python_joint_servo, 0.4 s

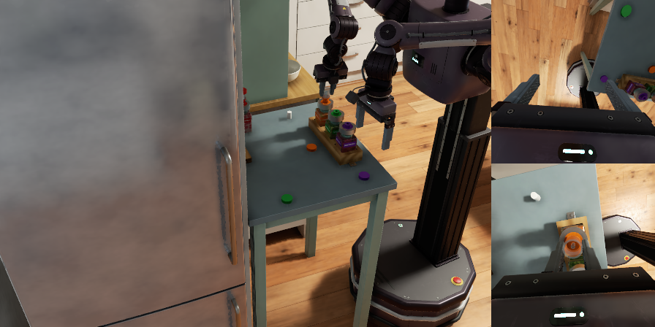R joints 135 46 -137 136 -76 13 90, 327 -262 1041, -5 -24 -97, -98 21 0, 28. L joints 144 33 -134 99 -74 41 145, 487 217 1194, 0 0 -100, 0 -100 0, 110. Torso joints 800. Base. Camera 1314 1223 2058, -32 -73 -60, -91 42 -3
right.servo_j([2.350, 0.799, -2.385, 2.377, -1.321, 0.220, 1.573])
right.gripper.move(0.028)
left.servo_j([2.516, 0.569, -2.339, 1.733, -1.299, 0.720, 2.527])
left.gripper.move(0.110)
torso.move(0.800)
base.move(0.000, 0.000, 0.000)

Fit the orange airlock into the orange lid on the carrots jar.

right.servo_j([2.387, 0.819, -2.378, 2.399, -1.330, 0.249, 1.571])
right.gripper.move(0.000)
left.servo_j([2.524, 0.576, -2.337, 1.744, -1.303, 0.719, 2.530])
base.move(0.000, 0.000, 0.001)
